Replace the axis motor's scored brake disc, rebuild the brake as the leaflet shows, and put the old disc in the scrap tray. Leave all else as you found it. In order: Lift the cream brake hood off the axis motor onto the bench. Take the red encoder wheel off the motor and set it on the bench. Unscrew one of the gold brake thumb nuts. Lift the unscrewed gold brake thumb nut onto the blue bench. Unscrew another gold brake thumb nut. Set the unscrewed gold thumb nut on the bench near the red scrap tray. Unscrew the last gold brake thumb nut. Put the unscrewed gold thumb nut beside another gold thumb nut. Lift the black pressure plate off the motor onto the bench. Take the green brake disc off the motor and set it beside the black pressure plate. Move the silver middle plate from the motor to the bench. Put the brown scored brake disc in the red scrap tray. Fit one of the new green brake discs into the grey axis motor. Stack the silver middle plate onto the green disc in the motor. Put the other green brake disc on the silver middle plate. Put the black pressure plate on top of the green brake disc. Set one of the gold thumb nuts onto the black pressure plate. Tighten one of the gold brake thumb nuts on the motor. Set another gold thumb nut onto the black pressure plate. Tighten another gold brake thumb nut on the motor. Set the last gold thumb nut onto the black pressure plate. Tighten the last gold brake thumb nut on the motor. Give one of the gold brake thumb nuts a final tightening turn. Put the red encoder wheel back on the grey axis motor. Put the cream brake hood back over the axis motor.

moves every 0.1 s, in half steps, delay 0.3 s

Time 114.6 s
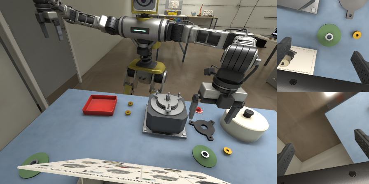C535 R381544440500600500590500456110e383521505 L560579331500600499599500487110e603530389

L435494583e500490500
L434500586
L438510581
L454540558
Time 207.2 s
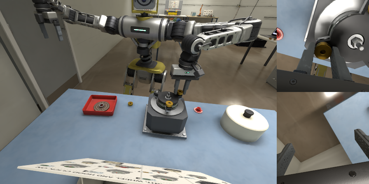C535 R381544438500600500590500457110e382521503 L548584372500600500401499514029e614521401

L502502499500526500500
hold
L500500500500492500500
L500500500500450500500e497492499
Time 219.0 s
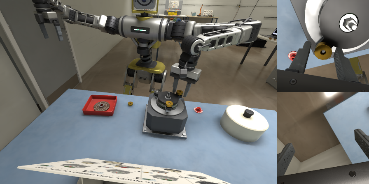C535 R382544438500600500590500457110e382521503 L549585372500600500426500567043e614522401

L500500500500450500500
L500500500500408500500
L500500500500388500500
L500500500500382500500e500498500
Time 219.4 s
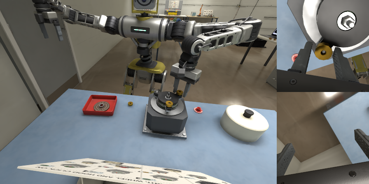C535 R382544438500600500590500457110e382521503 L549585372500600500425500566039e614521401

L500500500501382502500
L499500498501384502500
L500500500502382499500e496492498
L500500500502382499500
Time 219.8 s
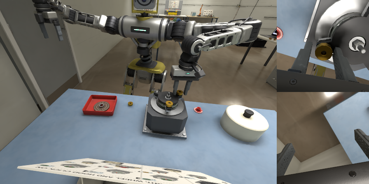C535 R382544438500600500590500457110e382521503 L549585372500600500401500488039e614522401

L500500500500384500500
L500500500500382500500
L500500500500382500500e500496500
L500500500503384501500
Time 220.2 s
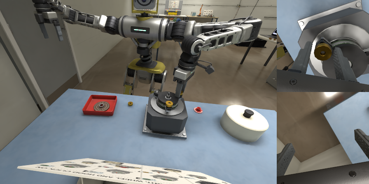C535 R381544438500600500590500457110e382521503 L549585372500600500446500416039e614521401

L500500500503384501500
L500500500500382500500e501494502
L500500500500382500500
L500500500500382500500
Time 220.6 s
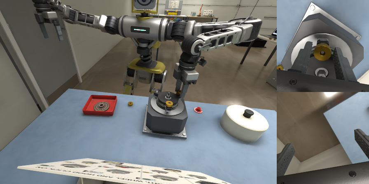C535 R382544438500600500590500457110e382520503 L549585372499600500530501405039e614521401

L500500500502382499500
L500500500501384502500e498494501
L500500500501384502500
L500500500500382500500
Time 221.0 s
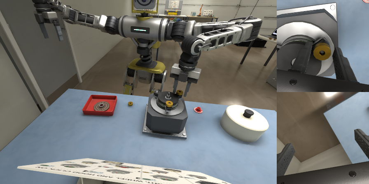C535 R382544438500600500590500457110e382521503 L549585372500600500593500463039e614520401

L500500500502382499500
L500500500500392500481
L500500500500432500500
L501500502500474500500
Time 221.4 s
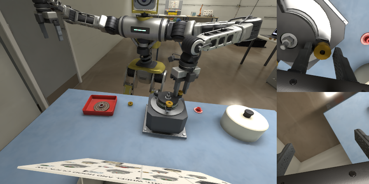C535 R382544438500600500590500457110e382521503 L549585372500600500587500548039e614520401

hold
hold
hold
L501500502500548500500e501494502
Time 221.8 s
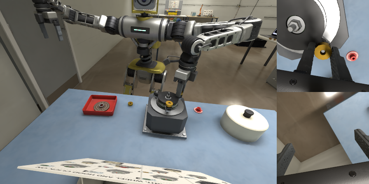C535 R382544438500600500590500457110e382521503 L549585372500600500560500580029e614520401

L501500502500592500500
L501500502500608500500
L501500502500610500500
L501500502500612500500e501496502
L501500502500612500500
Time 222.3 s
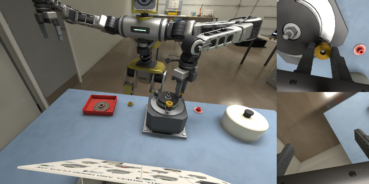C535 R381544438500600500590500457110e382521503 L549585371500600500577500564029e614520401

L502500503500610500500
L502500503500610500500
L504500502500612500500e501500502
L504500502500612500500
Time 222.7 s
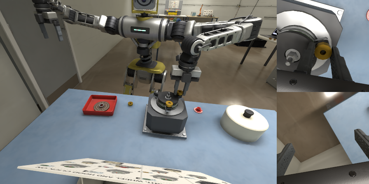C535 R381544438500600500590500457110e382521503 L548585371500600500598500478029e614520401

L504500502500610500500
L504500502499610498500
L504500500499612498500e500498500
L504500500499612498500
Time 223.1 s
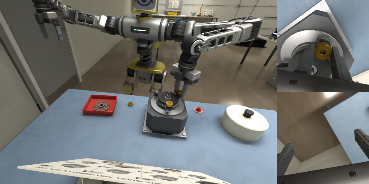C535 R381544438500600500590500457110e382521503 L548585372499600500551501414028e614520401

L504500500499610498500
L504500500497610499500
L504500500497610499500e502498503
L504500500497610499500
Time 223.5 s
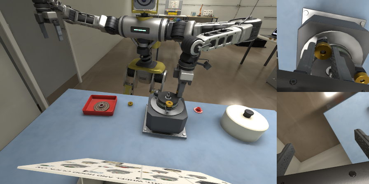C535 R381544438500600500590500457110e382521503 L548585372499600500471500404028e614521401

L503500498499612498500
L503500498500612500500
L503500498498612501500e502496503
L502500499498604501500
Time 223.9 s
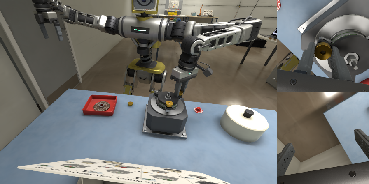C535 R381544438500600500590500457110e382521503 L548586372499600500411500454028e614521401

L502500499499568498500
L503500501499530498500
hold
hold
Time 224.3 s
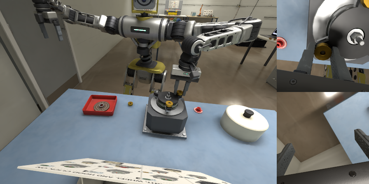C535 R381544438500600500590500457110e382521503 L548586372499600500403499522029e614521401

L502500499500502500515
hold
hold
hold
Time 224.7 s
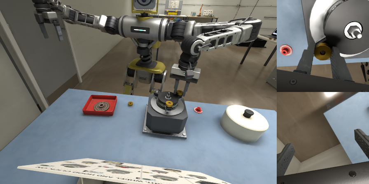C535 R381544438500600500590500457110e382521503 L548586372500600500409500542029e614521401

hold
hold
L501466502
L495434503500494500500
L469434511500468500500
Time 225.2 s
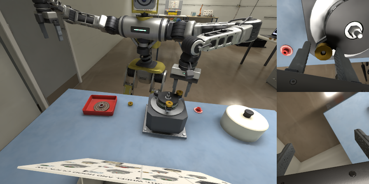C535 R382544438500600500590500457110e382521503 L549586372500600500409500542044e614521401

L440454522502440499500
L421478530502420499500e445452459
L414492532500410500500
L412498533500406500500
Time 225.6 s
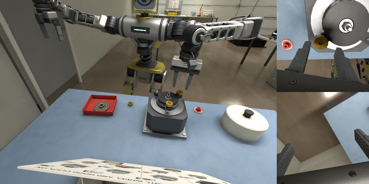C535 R382544438500600500590500457110e382521503 L546575373499600500406499533044e613518401

L412502533501406502500
L412506533501406502500e416460466
L412508533501406502500e410460472
L415514531501406502500e408468476
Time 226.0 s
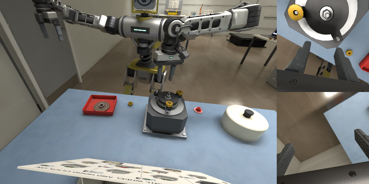C535 R382544438500600500590500457110e382521503 L528572380500600500405500470044e599509392

L420528531501406502500e406478480
L429546527501404502500e410490482
L439560523501404502500e416502485
L448572519500406500500e420510487
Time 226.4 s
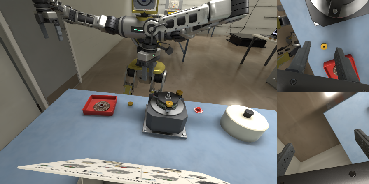C535 R382544438500600500590500457110e382521503 L512574387500600500439500420044e579501385

L455580515500410500500e421520489
L465588513501428502500e433532489
L477594508501452502500e446540487
L489592502498474501500
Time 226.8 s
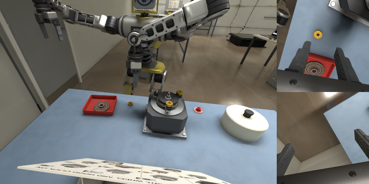C535 R382544438500600500590500457110e382521503 L497584393500600500506500400044e559500383

L498580501e479552485
L500546500
L500514500
hold
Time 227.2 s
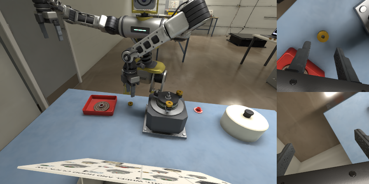C535 R382544438500600500590500457110e382521503 L490606395500600500552500414044e546508380

hold
hold
hold
L499520498e505526492
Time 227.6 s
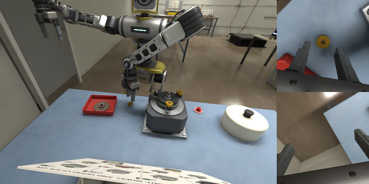C535 R382544438500600500590500457110e382521503 L490612395500600500552500415044e545513379

L498538497e508548487
L499540498503500501500
L500532500
L500528500500500500500
L500526500e496526498
